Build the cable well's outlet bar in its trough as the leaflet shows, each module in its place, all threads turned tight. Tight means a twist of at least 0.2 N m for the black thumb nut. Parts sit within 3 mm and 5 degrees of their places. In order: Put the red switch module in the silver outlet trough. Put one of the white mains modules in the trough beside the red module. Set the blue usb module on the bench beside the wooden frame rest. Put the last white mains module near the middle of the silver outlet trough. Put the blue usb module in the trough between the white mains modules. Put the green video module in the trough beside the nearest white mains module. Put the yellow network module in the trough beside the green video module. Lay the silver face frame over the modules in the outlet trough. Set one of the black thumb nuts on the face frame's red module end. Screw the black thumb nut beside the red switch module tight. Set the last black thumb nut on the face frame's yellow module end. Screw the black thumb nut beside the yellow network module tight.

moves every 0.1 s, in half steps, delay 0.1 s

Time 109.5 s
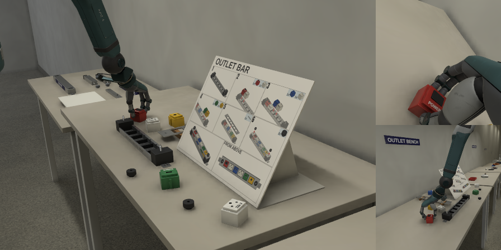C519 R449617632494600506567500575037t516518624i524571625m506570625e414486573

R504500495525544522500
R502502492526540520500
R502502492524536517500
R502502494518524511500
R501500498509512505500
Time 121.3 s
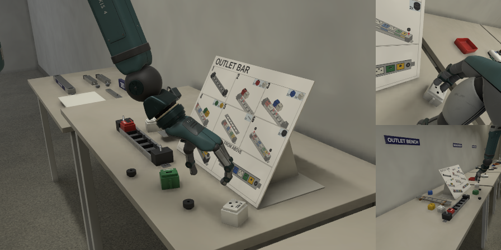C519 R509603457510598516582501443063t515508624i524586626m506586625e441475475

R520522450498506499500
R507516475
hold
hold
R500500500
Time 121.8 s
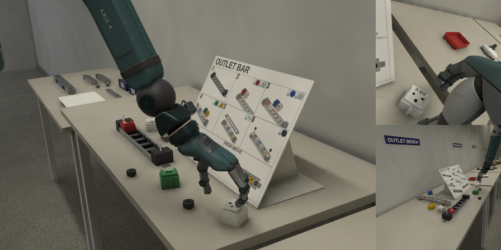C519 R513607448511598515580500440063t515508624i524586626m506586625e441480472

R502502501
R510514507500498500500
R517526515
R518534516501498498500
R517534513501498498500
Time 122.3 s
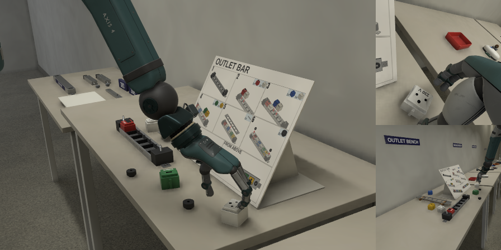C519 R515610450511598515581500441063t515508624i524586626m506586625e443485473

R514534510
R510530509500498500500
R505518505
hold
hold
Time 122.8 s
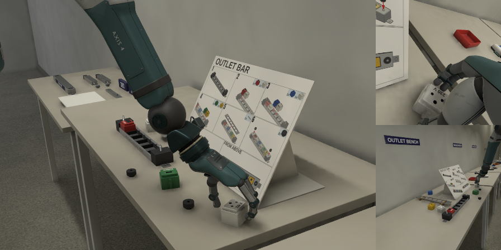C519 R518617452511598515582500442063t515508624i524586626m506586625e444491474

Rt500508500i500495500m500494500
Rt500514500i500489500m500488500
Ri500489500m500488500
Rt500511500i500488500m500488500
Rt500499500i500498500m500499500
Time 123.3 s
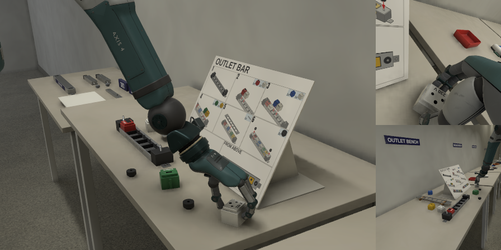C519 R518617452511598515582500442041t515519624i524575626m506575626e444491474

Rt500501500m500500499
hold
Rt500506499i500498499m500497499
hold
hold
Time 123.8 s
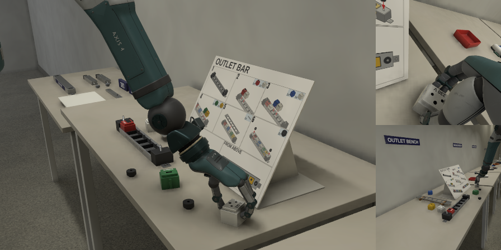C519 R518617452511598515582500442041t515519624i524575625m506575625e444491474

R500500500501502498500t500504500
R499502498505508495500
R499502498510516493500
R496502499513520491500
R496504499511518491500
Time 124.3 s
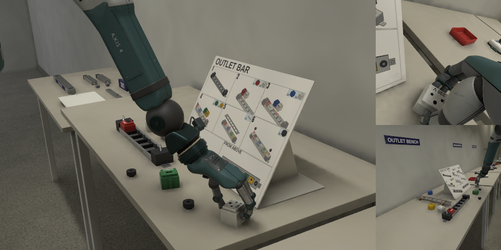C519 R518617452517597520576500435041t515519625i524575625m506575625e444491473

R498502499508512494500
hold
hold
Rt501508499i499496500m500495500
R500498500t502521495i499490499m500489498
R500480500t504535488i498483496m499483494
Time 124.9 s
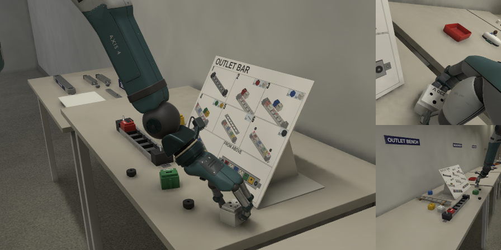C519 R518617452521595522572500431039t515520625i524574625m507574626e444491473

R498460506498496501500t505542483i498479494m499479492
R488442528491482510500
R479438552486464521500t504541483i498478494m499478492
R472454571481452530500
R468474583480442534500
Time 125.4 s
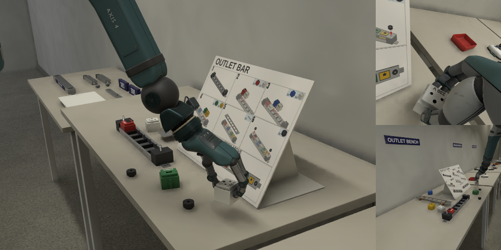C519 R514605460505599516585504448037t516521624i524574625m506574625e442477478

R465486588481438532500
R465488588481436530500t504539484m500479492
R465490588481436530500
R465490586484434529500t503538486i498480495
R465492586484434527500
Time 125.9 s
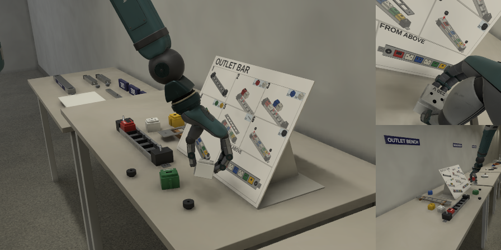C519 R503602481475597492597525499037t516521624i524574625m507574625e443469490

R465490586487434525500
R463490585487434525500t503537486m499480493
R464490583489432524500t504536487i497481495
R463492581489432524500
R463492579492434523500m498481493
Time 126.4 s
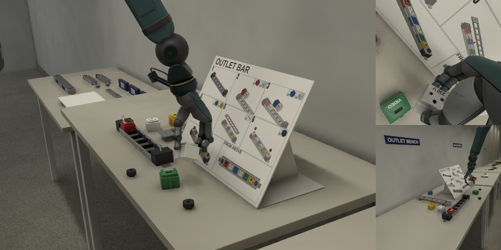C519 R493599500469588463574546548037t516521624i524574625m507574625e442465503

R461492578492434523500
R461490578494432521500
R460490576494432521500
R460490574496432522500t503537486m500480493
R461492572496432522500
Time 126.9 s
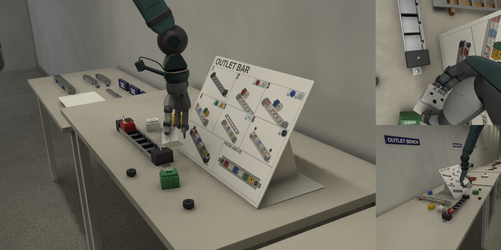C519 R484597519483580443524560576037t516521624i523574625m506574625e441464518

R461492572498432522500
R461492572498432522500
R461490570498432522500
R460490568500432523500
R461490566500434523500
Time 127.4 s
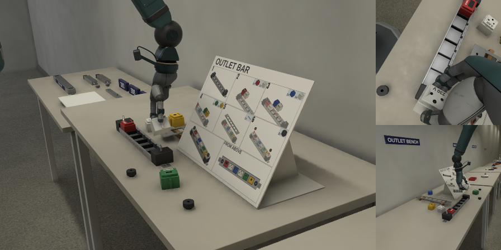C519 R474594538505578438464560572037t516521624i523574625m507574625e437465532

R461490566502434523500
R463490566501434525500
R463490566503434526500
R463490566503434528500
R463490566504434528500
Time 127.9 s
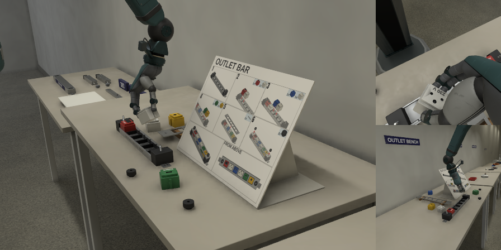C519 R464592558523583450415543531037t516521624i523574625m507574625e431468546

R463494566504436530500
R464498569506436531500
R466504569505436533500
R466512569505438535500
R466524569505440535500
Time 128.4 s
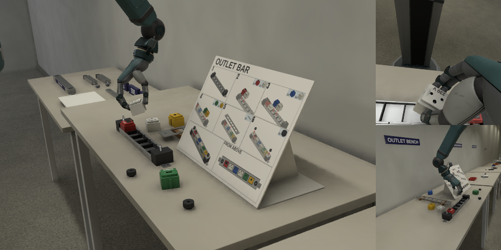C519 R455592575523591466403518484037t516521624i523574625m507574625e425477560

R469546564505448533500
R475564551504458528500
R486566529503474518500
R495552511
R498528501
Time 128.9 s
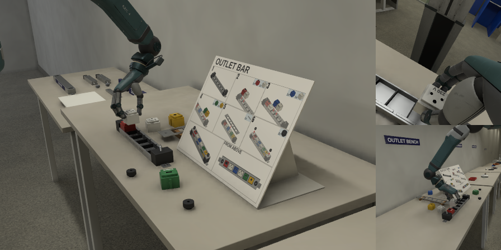C519 R449606587513596474411500455037t516521624i523574625m507574625e422497568

R500510500
hold
hold
hold
R503500497502498501500
R504500495503496503500
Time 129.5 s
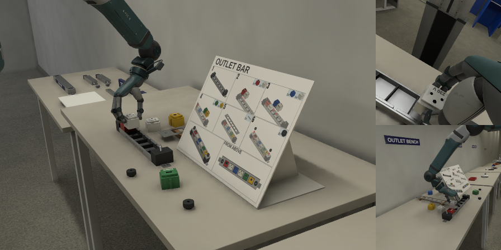C519 R449608587513596475411500454037t516521624i523574625m507574625e423498568

R504504495
R502508499
R500512500
R500512500
R500512500
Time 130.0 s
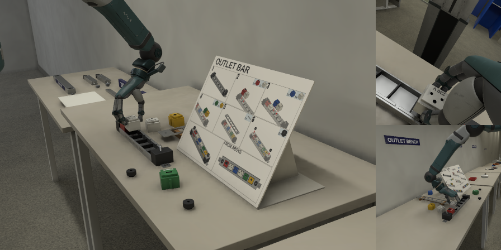C519 R450610586512596476412500453037t516521624i523574625m507574625e423500567

R500512500
R500510500
R500510500
R500510500
R501510498
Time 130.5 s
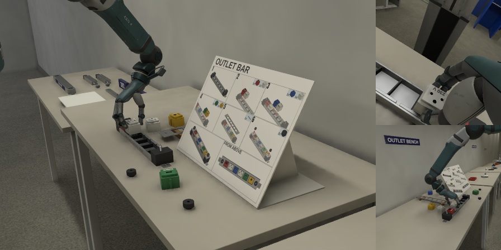C519 R450613586512596476412500453037t516521624i523574625m507574625e423503567

R500510500
R500510500
R500512500
R500500500
R501498498
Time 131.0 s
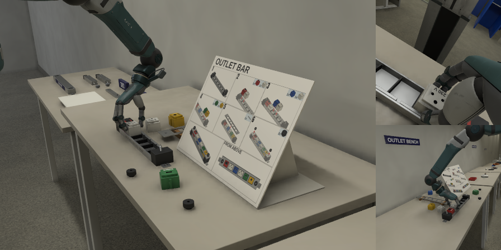C519 R450614587512596476412500453037t515521624i523574625m507573625e423504567

hold
hold
hold
hold
hold
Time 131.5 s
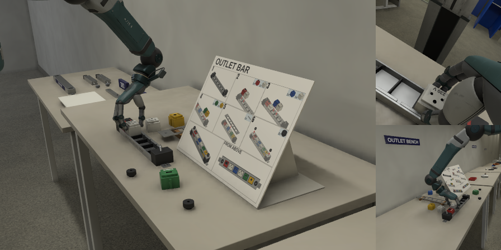C519 R450614586512596476411500453037t515521624i523574625m507573625e423504567

R501502498
R503504497500502500500t502538486i499481496
R503504497
R501506496
R500506500
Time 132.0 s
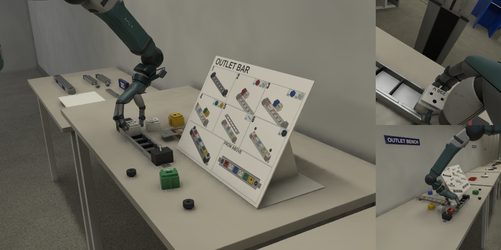C519 R450613586512596476411499454037t514521624i524574626m507574625e424504567

R497508503t504537487m499480493
R495508509501498498500
R493508510
hold
R496506507
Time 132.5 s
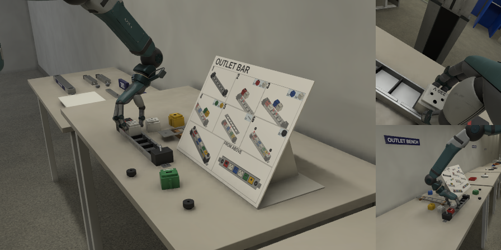C519 R450614586513596475411500454037t515521624i524574626m506574625e423504567

R499506504
R500504500t503536487i498482495
R502502499
R502502499
R502506499
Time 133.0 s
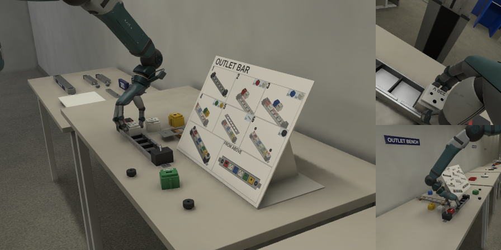C519 R450615586513596476411500454037t515521624i524574625m506574625e423505567

R500510500t503538486i498480495
R500514500
R500512500
R500512500
R499512502t504539485m499479493
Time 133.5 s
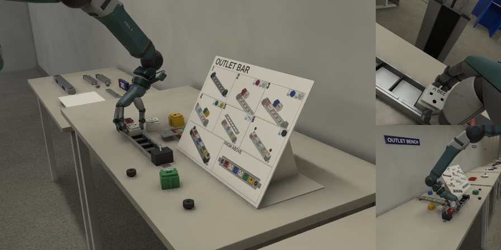C519 R450616586512596476411500454037t515521624i524574625m506574624e423507567

R502500501500500500500
R499500502
hold
hold
hold
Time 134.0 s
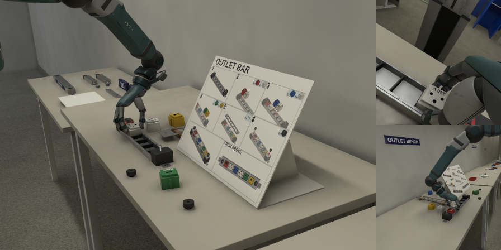C519 R450616586512596476411499454037t515521624i524574625m506574625e423507567

R499502502
Rt502525493i499487498m500487497
R498500501501500498500t500504500i500498500m500498500
Rt500498500i500502500m500501500
R499502502t500496500i500504500m500503500
Rt500491499i500508500m500508500
Rt501490499i500509499m500510500
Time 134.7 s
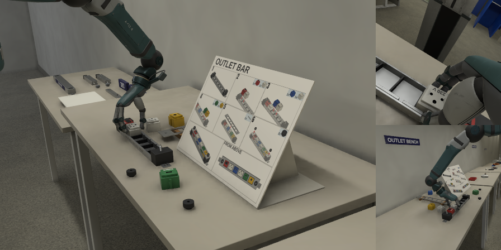C519 R450616586512596476411500454044t514518624i524577626m506576625e423506567

R498494501t501494500i500504499m501510500
R498480501t501499501i500499500m501501501
R498468501m501497500
R500466500t500502500m500496500
R500470500
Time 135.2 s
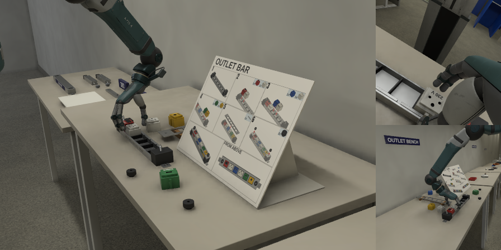C519 R450611586513596476411500454056t515511625i524582626m507583625e423501567

R501484498
hold
hold
hold
Rt500509500i500491500m500491500
Rt500512500i500488500m500488500
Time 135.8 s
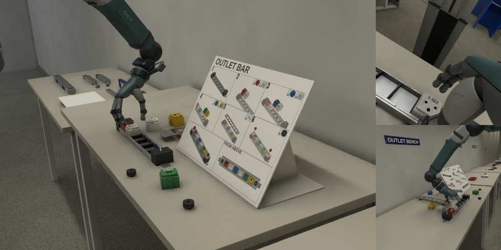C519 R450609586513596476411500454053t515513624i524581626m506581625e423499567

R498500501t500511500i500488500m500488500
R498500501498502499500t500510500i500487500m500488500
R498502501t500509500i500494500m500493500
R498502501t500508500i500494500m500495500
R498500501501502498500t500503500m500497500
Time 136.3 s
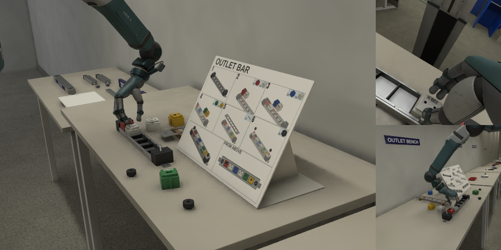C519 R449609587513596475411500454019t516530624i524564626m506564625e423499568

Rt500499500m500499500
Rt500505499i500496499m500496499
R500502500498500499500t499500500i500499500m500499500
R499502502t500505499i500497499m500497499
Rt500500501i500502500m500501500
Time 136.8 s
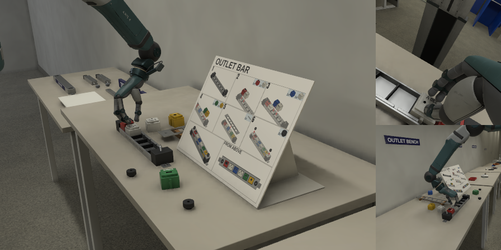C519 R449609587514596474411501455013t515532624i524560625m506561625e422499568

R500500500500500500500
Rm500501501
Rt500499500
hold
hold
R498504499
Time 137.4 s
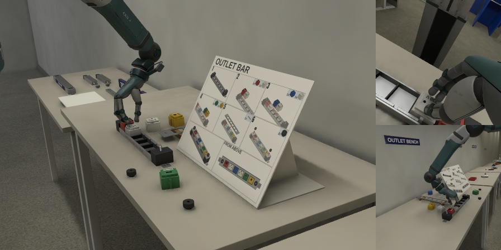C519 R449609587514596474411501455014t515532625i524562625m506561626e422499568

R500506500
R500510500
R500510500
R500510500
R502514501
